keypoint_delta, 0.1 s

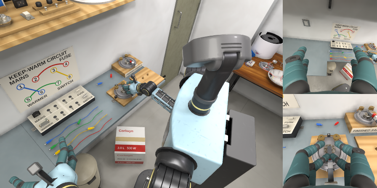R -25 889 846, -59 58 57, 69 0 72, 22, tips 19 -19 131, 19 19 131, -19 7 129, -19 -7 130. L -208 490 181, -62 46 63, 66 -12 74, 112, tips 19 66 131, 19 -66 131, -19 -66 131, -19 66 131. Base. Camera 976, 6 75 66, 100 -8 0

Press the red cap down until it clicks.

R503449498494497496505497508t500494500i500507500m500512500r500489500 L499500502 B500500500
